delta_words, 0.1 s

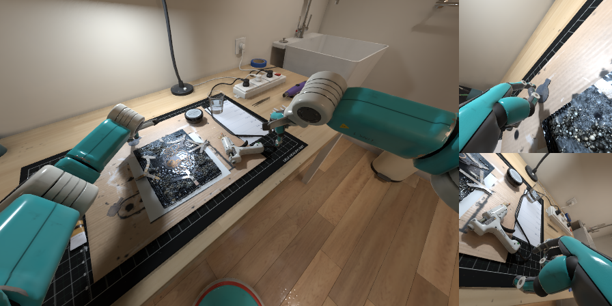R 114 260 296, 1 100 0, -17 0 99, 26, tips 10 6 82, 10 56 83, 4 29 49, -6 27 44, -14 26 39. L -311 353 368, -6 100 4, 78 7 -62, 0, tips 21 -52 63, 19 -73 80, 3 -26 42, -6 -25 38, -15 -25 36. Camera 383, 0 74 68, 100 0 0

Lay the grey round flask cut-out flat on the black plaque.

R right 0 close 1t500500500i500500500m500500500r499500500l500500500 L down 15 tipaway 0t500499500i500501500m500500500r500500500l500500500
